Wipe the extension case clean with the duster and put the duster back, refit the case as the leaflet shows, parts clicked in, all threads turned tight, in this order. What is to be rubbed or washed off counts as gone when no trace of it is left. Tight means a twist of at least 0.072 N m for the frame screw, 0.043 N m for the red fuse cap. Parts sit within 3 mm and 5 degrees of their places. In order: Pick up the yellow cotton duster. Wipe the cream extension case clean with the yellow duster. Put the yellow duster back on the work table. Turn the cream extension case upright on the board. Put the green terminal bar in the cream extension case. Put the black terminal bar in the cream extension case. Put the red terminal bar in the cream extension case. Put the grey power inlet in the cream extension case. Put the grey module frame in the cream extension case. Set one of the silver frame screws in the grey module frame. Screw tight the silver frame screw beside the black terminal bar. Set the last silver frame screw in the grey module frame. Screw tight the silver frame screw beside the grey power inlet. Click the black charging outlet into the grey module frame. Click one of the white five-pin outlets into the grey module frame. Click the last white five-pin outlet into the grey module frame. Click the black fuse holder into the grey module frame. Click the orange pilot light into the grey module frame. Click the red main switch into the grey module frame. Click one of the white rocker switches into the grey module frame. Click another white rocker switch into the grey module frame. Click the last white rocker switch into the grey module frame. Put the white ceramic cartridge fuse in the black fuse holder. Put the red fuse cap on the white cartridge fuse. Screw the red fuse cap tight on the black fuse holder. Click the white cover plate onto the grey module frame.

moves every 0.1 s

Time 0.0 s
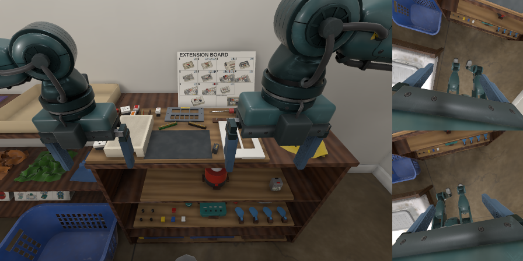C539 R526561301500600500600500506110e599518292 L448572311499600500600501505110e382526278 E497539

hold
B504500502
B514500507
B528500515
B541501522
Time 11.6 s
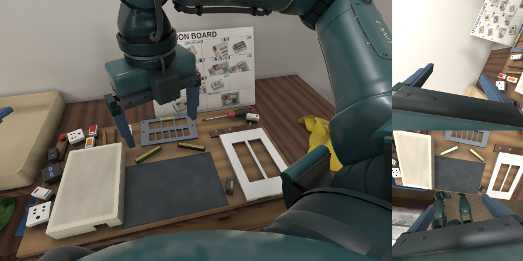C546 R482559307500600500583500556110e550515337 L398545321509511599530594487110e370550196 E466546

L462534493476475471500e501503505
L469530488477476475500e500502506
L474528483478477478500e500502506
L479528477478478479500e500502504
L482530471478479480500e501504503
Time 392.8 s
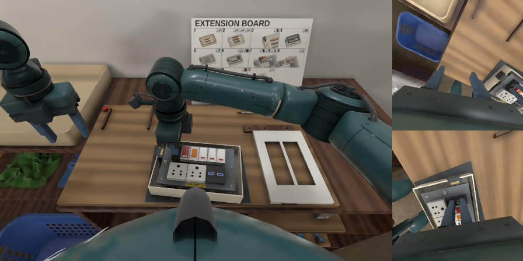C549 R483601322500600501509499600012e556557307 L421586319500600499597500526060e370539266 E500549

R499472500
R500475500
R500483500
R500492500
R500497500
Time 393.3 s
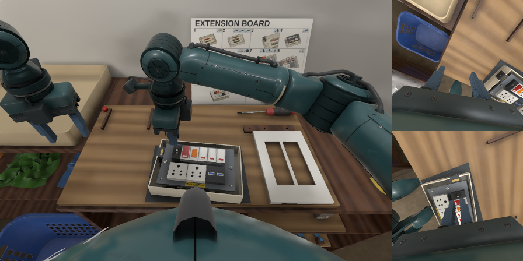C549 R483592322500600501509499600012e556552309 L421586319500600499597500526060e370539266 E500549

hold
hold
B500500495
B500500481
B500500463
B500500447
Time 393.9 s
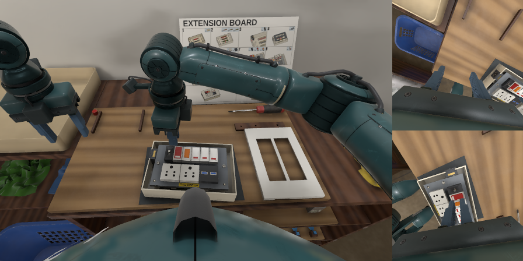C549 R483592322500600501509499600012e554552310 L421586319500600499597500526060e369539263 E500549

B500500439
B500500440
B500500450
B500500467
B500500486
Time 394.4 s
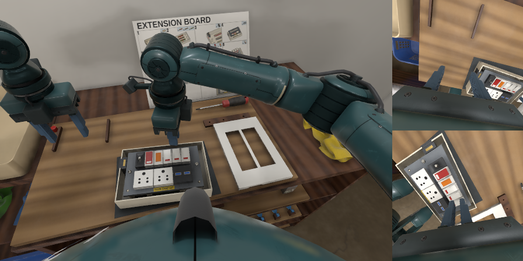C549 R483592322500600501509499600012e555552309 L421586319500600499597500526060e369539265 E500549

hold
hold
hold
hold
R509499500500503500540e510494501 L494503505500495500472
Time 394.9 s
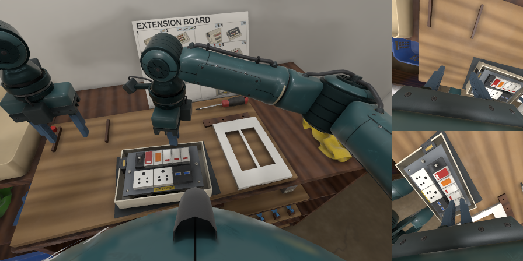C549 R483592322500600501510499600012e556552309 L421586319500600499596500526060e370539266 E500549

R520499499500506500540e522489501 L488507510500490500500
R535498499500510500540e535492498 L480511516500483500500
R545497499500514500539 L474514521500478500500
R552497500499516500500 L469517524500475500500
R556497499499517500500 L468519526500473501500
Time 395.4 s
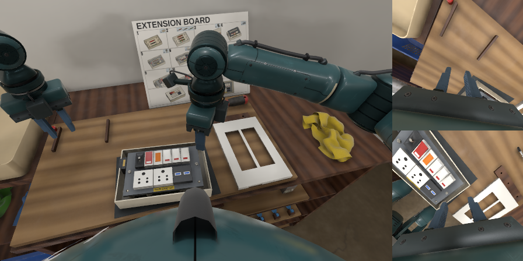C549 R504591321500600501532500595052e574550306 L408593329501600499581500559032e370540265 E500549

R557497499500518500500 L467518527500472501500
R557497499500518500500 L467518527500472501500
R557497499499517499500 L467518527501473500500
R558496499499517499500 L467519527501472500500
R558496498499518499500e545492467 L467519528501472501500
